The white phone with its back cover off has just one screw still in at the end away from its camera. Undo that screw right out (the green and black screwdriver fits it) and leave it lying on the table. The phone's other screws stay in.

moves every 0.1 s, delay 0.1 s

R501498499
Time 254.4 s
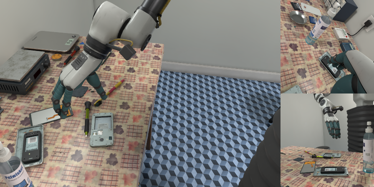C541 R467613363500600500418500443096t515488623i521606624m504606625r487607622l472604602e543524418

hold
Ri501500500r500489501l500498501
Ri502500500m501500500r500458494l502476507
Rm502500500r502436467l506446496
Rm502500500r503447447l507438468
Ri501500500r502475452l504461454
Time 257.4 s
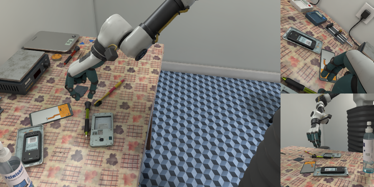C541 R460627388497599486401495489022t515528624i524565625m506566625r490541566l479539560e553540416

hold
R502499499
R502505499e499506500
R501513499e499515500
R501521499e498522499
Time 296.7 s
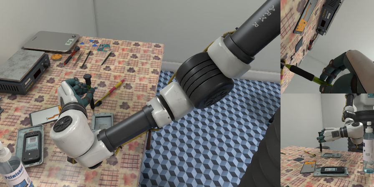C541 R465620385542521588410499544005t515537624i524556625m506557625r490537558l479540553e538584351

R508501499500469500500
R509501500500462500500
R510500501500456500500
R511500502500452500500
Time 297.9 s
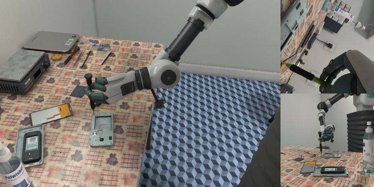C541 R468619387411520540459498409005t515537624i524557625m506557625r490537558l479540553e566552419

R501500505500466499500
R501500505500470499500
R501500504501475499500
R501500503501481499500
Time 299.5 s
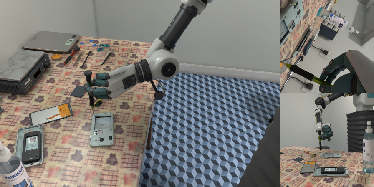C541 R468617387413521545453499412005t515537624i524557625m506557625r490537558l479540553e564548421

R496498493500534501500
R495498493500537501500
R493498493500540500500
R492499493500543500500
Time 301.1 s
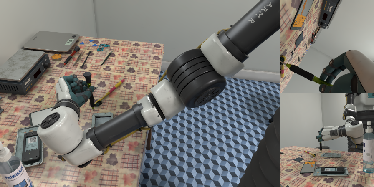C541 R465618386555521581417499556005t515537624i524557625m506557625r490537558l479540553e532580348

hold
hold
hold
R501500499
R501502499499500500500
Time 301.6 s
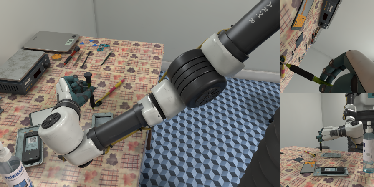C541 R465618386555521581417499556005t515537624i524557625m506557625r490537558l479540553e533580348

R501503499
R501503500500499500500
R502501499500496500500
R504501499500491500500
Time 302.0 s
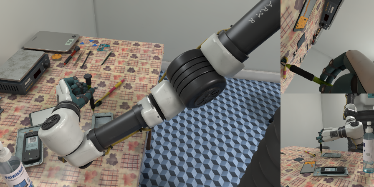C541 R465619386554521581417500556005t515537624i524556625m506557625r490537558l479540553e532580347

R505500499500486500500
R505500499500481500500
R506501499500475500500
R508501499500469500500
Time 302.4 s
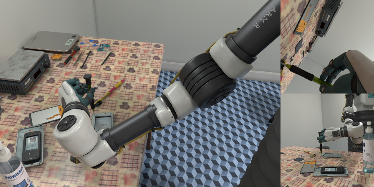C541 R465619385539521590408499540005t515537624i524556625m506557625r490537558l479540553e542586354

R510501500500462500500
R511500501500456500500
R510500502500453500500
R510500503500452500500
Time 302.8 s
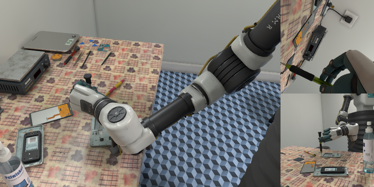C541 R466619386490521597401499490005t514537624i524556625m506557625r490537558l479540553e564590375

R509500503500455499500
R507500502500460499500
R505500502500463500500
R504500503501464500500
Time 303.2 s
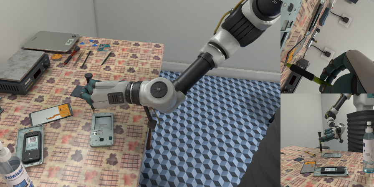C541 R468619386436521574424499435005t515537624i524557625m506557625r490537558l479540553e575572406

R504500504501466499500
R503500505500466499500
R502500505500466499500
R502500505500466499500
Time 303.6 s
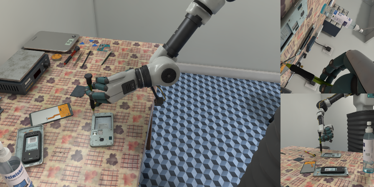C541 R468619387407520530469498405005t515537624i524556625m506557625r490537558l479540553e558543421

R502500504501470498500
R501500504501475498500
R500500503501481499500
R500500503501485499500
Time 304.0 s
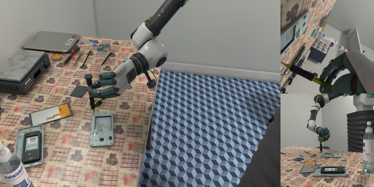C541 R468619387402521495505499400005t515537624i524556625m506557625r490537558l479540553e552539421

R501497501500491499500
R500493500
R500491498500503500500
R501491496501509500500
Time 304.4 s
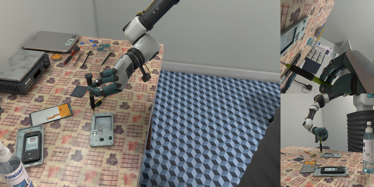C541 R468619388404522481519499402005t515537624i524557625m506557625r490537558l479540553e550539420

R502493495501516500500
R501496494500522500500
R500497493500528501500
R499498493500533501500
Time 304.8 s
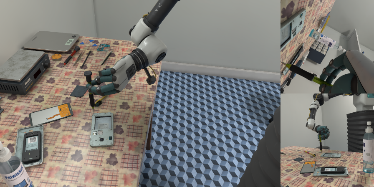C541 R468617387402522501499499400005t515537624i524557625m506557625r490537558l479540553e550534421

R499498493500535500500
R498497493500534500500
R497497493500533500500
R496498493500534501500
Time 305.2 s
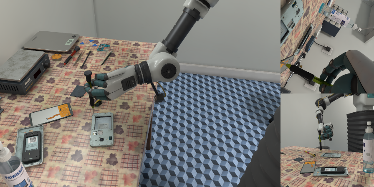C541 R468617387414521545453499412005t515537624i524557625m506557625r490537558l479540553e563548421

R495498493500537501500
R494499493500540500500
R492499493500543500500
R491500495500546500500
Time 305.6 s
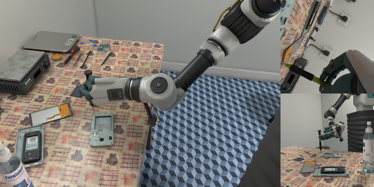C541 R467616386447522582416499446005t515537624i524557625m506557625r490537558l479540553e575577401

R491499496500548500500
R492499497500546499500
R493498498501542500500
R494497499501536500500
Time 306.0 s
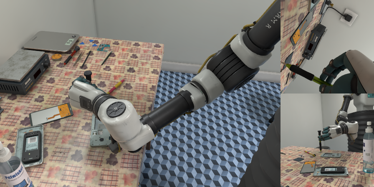C541 R466617386507522597400500507005t515537624i524557625m506557625r490537558l479540553e558590369

R495496500501529500500
R497496501500523501500
R499497501500517501500
R500499500500510500500
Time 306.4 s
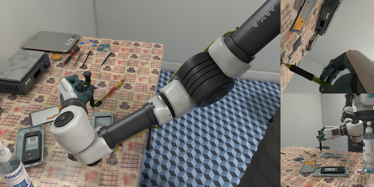C541 R465617386547521586412500548005t515537624i524557625m506557625r490537558l479540553e538584352

R501501500
hold
hold
hold
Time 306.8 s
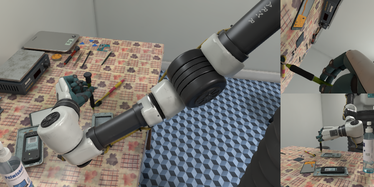C541 R465618386555521581417500556005t515537624i524557625m506557625r490537558l479540553e533580348

R501500499
R501503499
R501504500
R501503500
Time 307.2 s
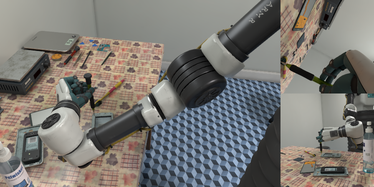C541 R465619386555521581417500556005t515537624i524557625m506557625r490537558l479540553e532580347

R502501499500496501500
R503501499499491500500
R505501499499485500500
R506501499500481500500
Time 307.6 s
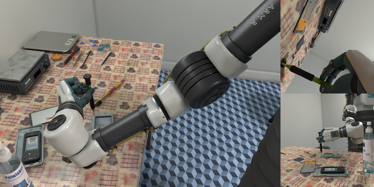C541 R465619385548522585413500549005t515537624i524556625m506557625r490537558l479540553e535582349

R507501499500475500500
R508501499500469500500
R509501500500462500500
R510501501500456500500
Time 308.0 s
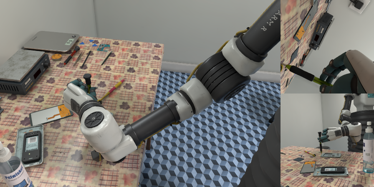C541 R466620386506522597400499507005t514537624i524556625m506557625r490537558l479540553e558590367

R511500502500452500500
R511500503500451500500
R509500503500455499500
R507500502501460499500
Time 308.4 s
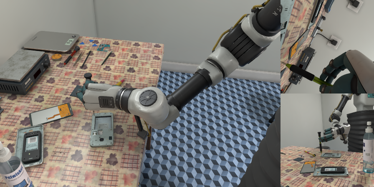C541 R467619386452521585413499451005t515537624i524556625m506557625r490537558l479540553e573583392

R505500502500464499500
R505500503500466499500
R504500503500466499500
R503501504500466500500
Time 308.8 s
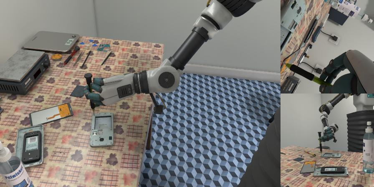C541 R468619386417521552447499415005t515537624i524556625m506557625r490537558l479540553e570559416

R502501504500466499500
R502500505501466499500
R502500505501469499500
R501500505501474499500
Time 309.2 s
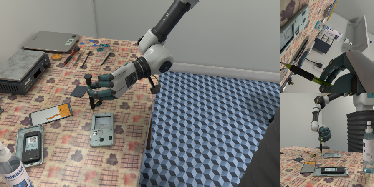C541 R468619387403521509491499400005t515537624i524556625m506557625r490537558l479540553e555540421

R501500503501480498500
R500501502501485498500
R500498501500491499500
R501493501
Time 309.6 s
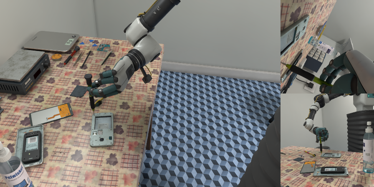C541 R468619387404522483517499401005t515537624i524556625m506557625r490537558l479540553e550539420

R501491499500502500500
R501491496500508500500
R501493494501516500500
R501496494501521500500
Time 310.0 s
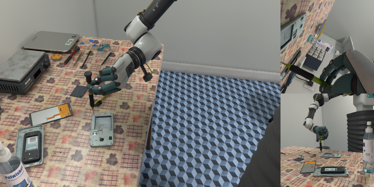C541 R468617387403522489511499401005t515537624i524556625m506557625r490537558l479540553e549536420

R500497493500527500500
R499498493500532501500
R499498493500535500500
R499498493500534500500
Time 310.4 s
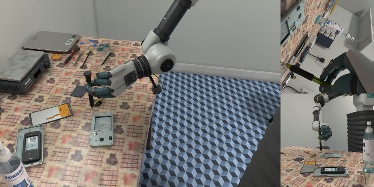C541 R468617387407522528471500404005t515537624i524556625m506557625r490537558l479540553e554537422

R498497493500533500500
R496498493500534501500
R494498493500537501500
R493499493500540500500
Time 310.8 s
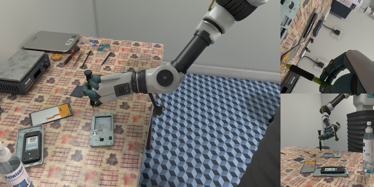C541 R468617387430522568430499429005t515537624i524556625m506557625r490537558l479540553e571561415

R493499493500542500500
R492499494500545500500
R491499496500547500500
R491499497500547500500
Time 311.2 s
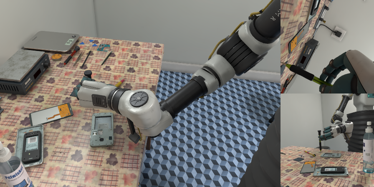C541 R467617386481522596402499480005t515537624i524556625m506557625r490537558l479540553e570587385

R492498498501544500500
R494497498501537500500
R496496499501530500500
R497496501500524501500
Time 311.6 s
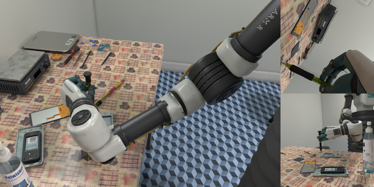C541 R466617386536522591407500537005t515537624i524556625m506557625r490537558l479540553e547588358

R498497501500517501500
R500498501500511501500
R501501500
R501501500
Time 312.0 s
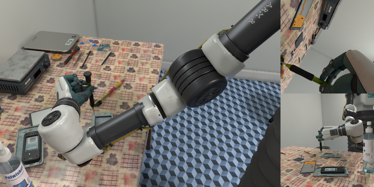C541 R465617386555522581417500556005t515537624i524556625m506557625r490537558l479540553e533581349

hold
hold
R502500499
R502502499
R502503500
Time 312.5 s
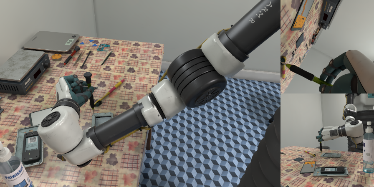C541 R465618386555522581417500556005t515537624i524556625m506557625r490537558l479540553e533580348

R501502500500499500500
R502501499500496500500
R503501499500491500500
R505501499500486500500
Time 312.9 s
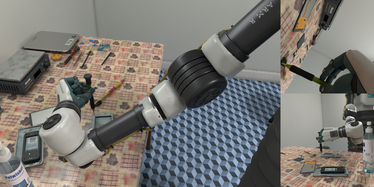C541 R465619386553522582416499554005t515537624i524556625m506557625r490537558l479540553e533581348

R506500498500481500500
R507501498500475500500
R507501499500469499500
R509501500500462499500
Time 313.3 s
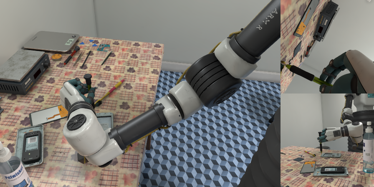C541 R466619385530522593405499531005t515537624i524556625m506557625r490537558l479540553e547588357

R510500501500456500500
R511500502500453500500
R510500503500452500500
R509500503500456500500
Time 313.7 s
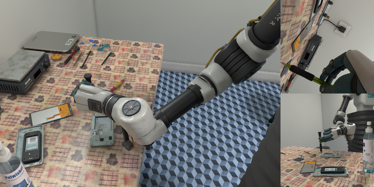C541 R467619386474522594404499474005t515537624i524556625m506557625r490537558l479540553e570588383

R507500503500460499500
R505500502500464499500
R505500503500466499500
R504500503500466499500
